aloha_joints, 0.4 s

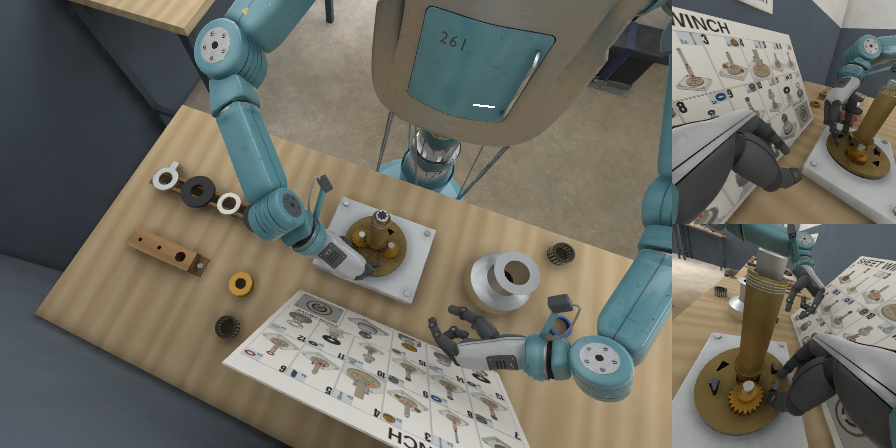R joints 65 32 -79 78 103 -52 -25, 468 -69 60, -33 18 -93, 47 89 0, 13, tips 15 27 124, 16 67 125, 6 44 74. L joints 51 28 -45 63 100 -66 -14, 521 112 95, -45 -56 -70, -80 60 2, 14, tips 15 -26 124, 15 -67 126, 7 -44 74. Torso joints 367. Base. Camera 643 -20 725, -32 -17 -93, -39 92 -4
[0.886, 0.497, -0.781, 1.098, 1.753, -1.153, -0.243, 0.15, 0.015, -0.026, 0.124, 0.015, -0.067, 0.126, 0.007, -0.044, 0.074, 1.133, 0.562, -1.379, 1.358, 1.790, -0.908, -0.437, 0.14, 0.015, 0.027, 0.124, 0.016, 0.067, 0.125, 0.006, 0.044, 0.074, 0.367, 0.000, 0.000, 0.000]

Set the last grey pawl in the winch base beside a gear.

[0.885, 0.497, -0.782, 1.100, 1.752, -1.152, -0.241, 0.15, 0.015, -0.027, 0.124, 0.015, -0.068, 0.126, 0.007, -0.044, 0.074, 1.198, 0.590, -1.348, 1.377, 1.813, -0.969, -0.310, 0.14, 0.015, 0.027, 0.124, 0.015, 0.066, 0.125, 0.006, 0.044, 0.074, 0.367, 0.000, 0.000, 0.000]
